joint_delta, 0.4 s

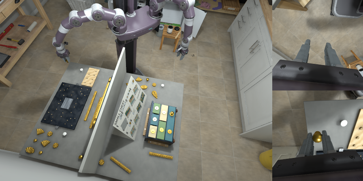R joints 111 67 20 51 0 41 -74, -122 -669 133, 0 0 -100, 60 80 -1, 26. L joints 10 38 42 84 1 16 74, 421 248 151, 0 0 -100, -99 10 0, 41. Torso joints 934. Base. Camera 1004 -676 1255, -39 29 -87, 55 83 3

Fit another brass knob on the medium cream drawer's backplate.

R500496503504500497500474 B500500500
